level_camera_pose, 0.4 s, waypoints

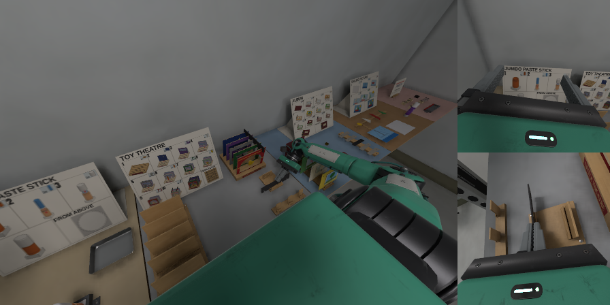R 261 681 464, -55 66 -52, -47 27 84, 2. L -655 248 18, -39 29 88, 92 5 39, 110. Base. Head -30 46. Camera 731, 0 72 70, 100 0 0
R565670366445566448453527584002 L336562254461529588592505539110 B500500500 E500500

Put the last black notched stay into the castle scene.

R565666367445566449454527585000 L336562255
